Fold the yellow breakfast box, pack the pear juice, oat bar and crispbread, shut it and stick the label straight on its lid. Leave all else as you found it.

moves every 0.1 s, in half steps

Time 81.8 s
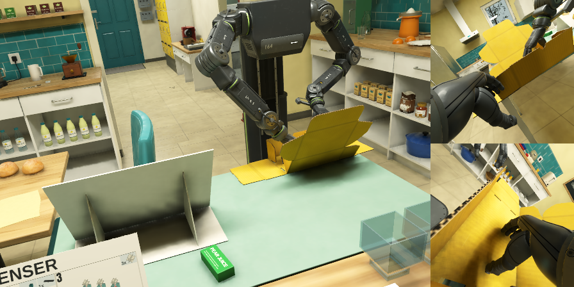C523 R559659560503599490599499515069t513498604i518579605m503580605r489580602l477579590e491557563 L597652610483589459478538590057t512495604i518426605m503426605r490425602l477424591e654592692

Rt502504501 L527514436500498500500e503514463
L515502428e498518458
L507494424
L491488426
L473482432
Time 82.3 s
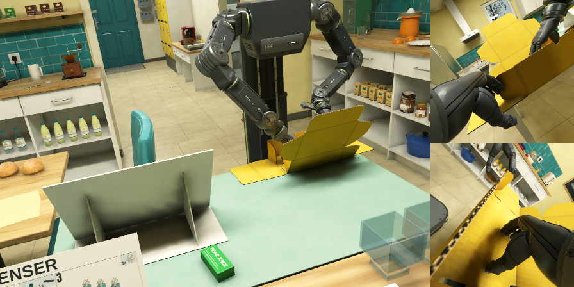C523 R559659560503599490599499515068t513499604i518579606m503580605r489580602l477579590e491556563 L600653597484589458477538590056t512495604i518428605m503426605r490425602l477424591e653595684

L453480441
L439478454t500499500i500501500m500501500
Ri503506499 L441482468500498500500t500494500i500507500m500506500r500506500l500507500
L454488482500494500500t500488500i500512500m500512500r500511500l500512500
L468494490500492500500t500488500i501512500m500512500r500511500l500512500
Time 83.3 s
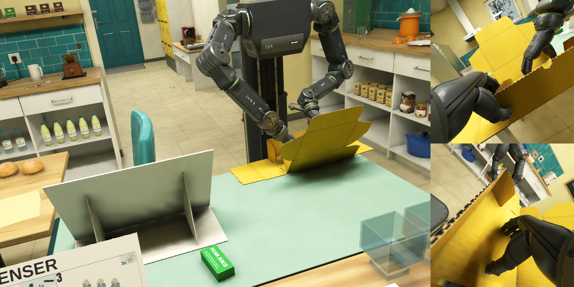C523 R559659560502599490599500515072t512497604i519583604m503579605r489580602l477579590e491557562 L585649588487590458471538588019t511476603i517446604m503444604r490444603l477442592e640605677

Ri501501500 L477500496500496500500t506466483i499517493m500506497
Rt503507501i500499501m501501501 L477500494t505478488i500513494
Ri499498501 L475498494t506476487i500521491m501509498r500505500l500505500
Ri499497501 L470500493t507476486i500522490r500509500l500509500
Rt504508501i499497501m502502501 L469500496i500523489m500508498l500509500
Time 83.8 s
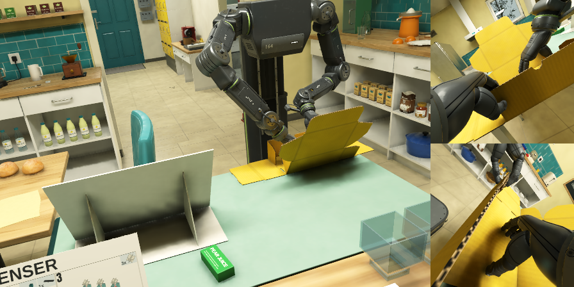C523 R559659560503599490599499515071t511496604i519582605m503578605r489580602l477579590e491557563 L582650588488590457469538587000t509464600i517451603m504452602r490447603l477445592e636606677

Rt505509501i499498501m502503501 L467502498t507479489i500517493m500506498r500507499l500507500
Ri499499501 L483502495500500502500t503489496i500508497m500503499r500500499l500499500
Rt506509501i500501500 L504502491500494502500t500500499i501500500m501499500r500495500l500495500
Rt506509501m499499500 L526502489500490502500t500501500i500499500m500499500r500493501l500493500
Ri501503499 L543500490500488500500t501501500i500499500m500498500r500494501l500494500
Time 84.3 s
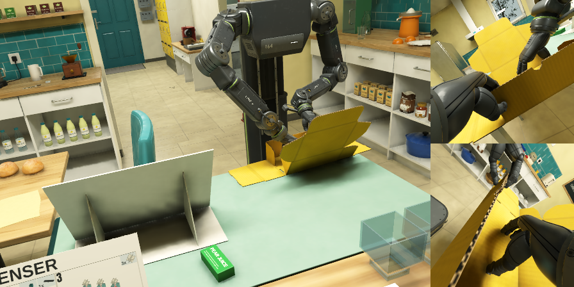C523 R559659560503599490599498516069t511499604i517578606m504581606r489580602l477579590e491556563 L581649587488590457467537587004t509467600i517450604m504452602r490448602l477446592e633607677

Rm499498499 L554500496500490498500t500500499i500498500m500497500r500496500l500496500
Rt507508501i501502500 L561502501500492498500t498500499i500498499m500496500r500496500l500496500e538486509
Rt507507501 L561502511t498509501i500489500m500489501r500490500l500491500
L557500520498500498500t499518502i500482501m500483502r500489500l500488500
Ri502501500 L543500523t502523503i501480501m500481502r500484499l500484499
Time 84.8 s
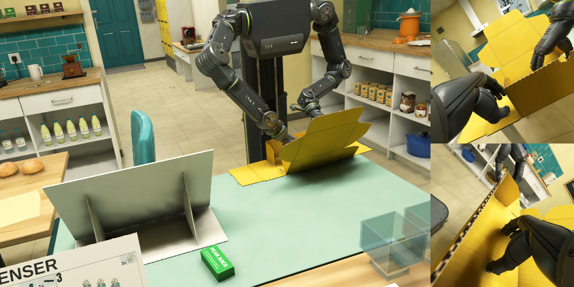C523 R559659560502599490599499516067t512500604i517580605m503580605r489580602l477579590e491556562 L590649588491590456463538585019t510475602i517442604m504444603r489439603l477437592e640604679

L526500518498502498500i501488501m500486502
Lt502508501
Rt507506502 Ll501499500
L502500500t501501500m500499500
Ri502501501
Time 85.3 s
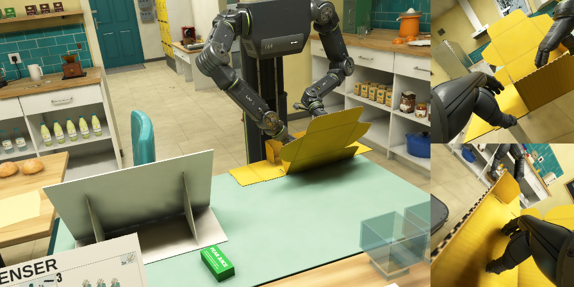C523 R559659560502599490599499516067t512500605i517580605m503579605r489580602l477579590e491556562 L594649591491589455464539585056t512495605i518426606m504427606r489425602l477423591e643602681

Rt507506501 Li500499500m500499500
L530494497500508512500t500506500i500494500m500493500r500494500l499495498
Rt502504501i501498500m500499501 L574482493501520530500t500507500i500493500m500492500r500493500l499494498
Rt501511501i500493500m500496500 L604478481504532546500
Rt501520500i500488500m500494500 L610478466510540555500
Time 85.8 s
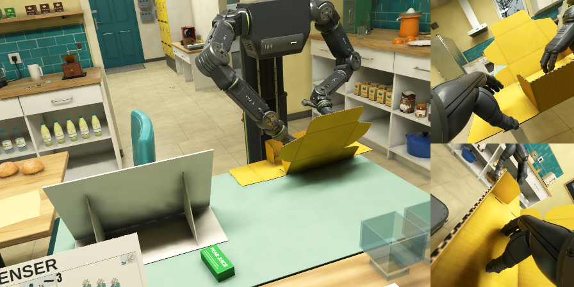C523 R559659560502599490599499516067t512500605i517579606m503579605r489580602l477579590e491556562 L600648590482588456466536587068t512501604i518420606m504420606r489420602l476420590e654596681

Rt502524500i500487501m500494500 L597484442513542561500
Rt502522500i501489501m500497500 L585488418517540562500
Rt502516500i501492501m500501500 L580494394514530565500
Rt502510500i501495500m500503500 L582500379506516566500
Rt502507500i501496500m500504500 L578510368498502567500
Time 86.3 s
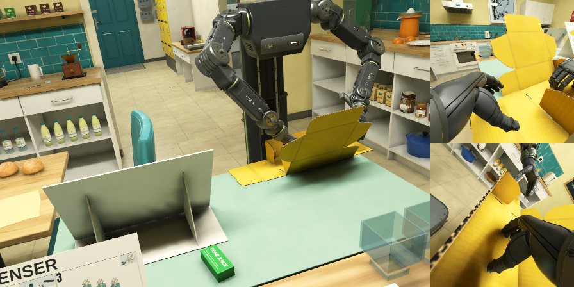C523 R559659560502599490599499515063t510501605i516579605m503575605r489580602l477579590e491556563 L617646575435572475479515597071t512502604i518419606m504418605r489418602l476418589e671583666

Rt502505500i501497500m500503500 L568522360492492570500e439560401
Rt502504500i501498500m500503500 L552526361487488565500
Rt502503500i501499500 L533528370482488558500
Rt502502501i501500501 L519526383479490551500
Rm500502500 L507520415482492536500
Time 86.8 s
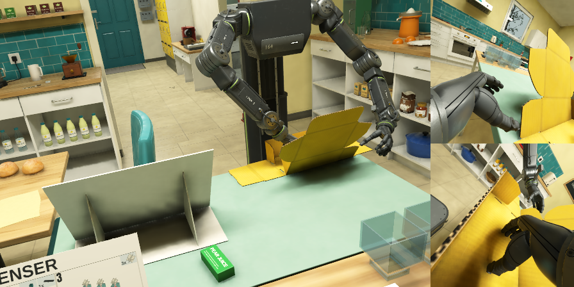C523 R559659560502599490599499515066t511499604i516578605m503577605r489580602l477579590e491557563 L628649549413535467469512594071t512502604i518419606m504418605r489418602l476418589e656594644

L499512451
Rt502501500i501501500
L497502492498498502500
hold
hold
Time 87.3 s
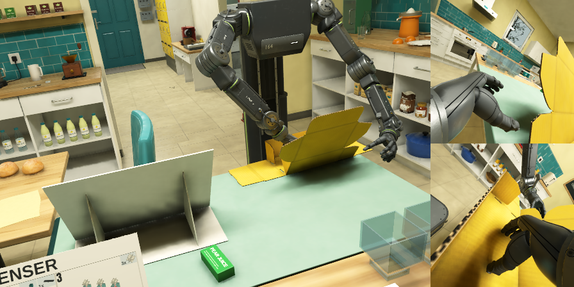C523 R559659560503599490599499515066t511500604i516578605m503579605r489580602l477579590e491557563 L628650543410526463466514593071t512502604i518419606m504418605r489418602l476418589e648596634

hold
L475502494
L453502490500498500500
L440500493502498500500
L441498500502500500500
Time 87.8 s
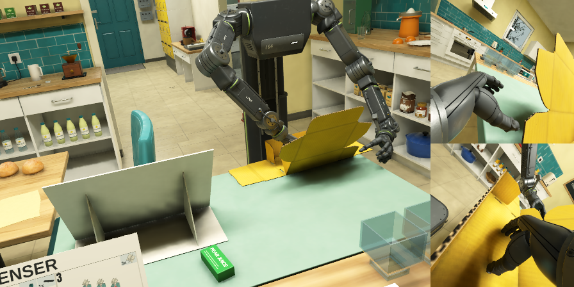C523 R559659560503599490599499515067t511500604i516578605m503579605r489580602l477579590e491557563 L622650541411525463465514593071t512502604i518419606m504418605r489418602l476418589e646597635

L449496521506504501500
L457496542511508502500
L457494553513510502500
L452492549513512502500
L444492537513512502500t501502500
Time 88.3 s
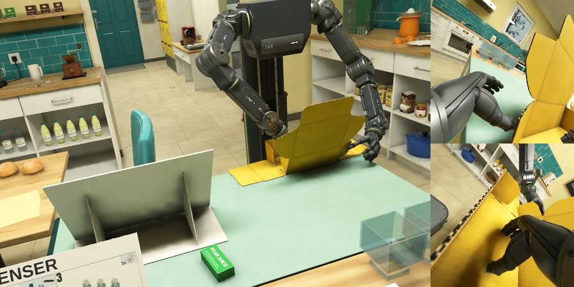C523 R559659560503599490599499515067t511499604i516578605m503579605r489580602l477579590e491557562 L613650548409527468469508595069t512501605i518419606m504418605r489418602l476418589e651598643

L437492522514512501500
L434496504514512501500t502503500
L434498494516512501500t502498500i500502500m500502500r500504500l501501500
L446502494512510500500t501492500i500507500m500508500r500509500l501505502
L462504503510508498500t501489500i500511500m500511500r500513500l500508503
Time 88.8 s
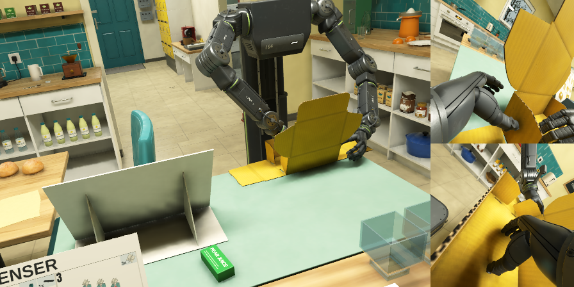C523 R559659560503599490599499515067t511499604i516578605m503579605r489580602l477579590e491557562 L602649550407529477476499597069t512502605i518420606m504419605r489421602l477419589e652596642

L475506511t500489500i500511500m500512500r500513500l500511502
L482506513504504497500t500489500i500511500m500512500r500512500l500514501
L482508515503502495500t500489500i500511500m500512500r500510500l500512500
L482508513503502495500t500490500i500505500m500506500r500505500l500504500
L484506511505502493500t500495500i500506500m500505500r500503500l500504500
